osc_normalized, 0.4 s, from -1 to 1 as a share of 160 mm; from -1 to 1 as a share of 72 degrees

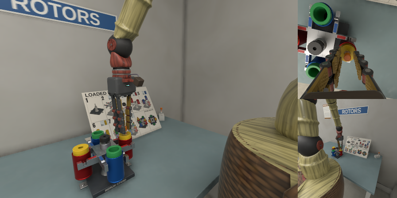R 426 300 164, 2 0 -100, 50 -86 1, 28. Base. Camera -45 396 349, 91 -38 -18, -39 -92 -2

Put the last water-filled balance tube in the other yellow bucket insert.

[0.007, -0.014, 0.127, -0.002, 0.002, 0.000, 0.46, 0.000, 0.000, 0.000]
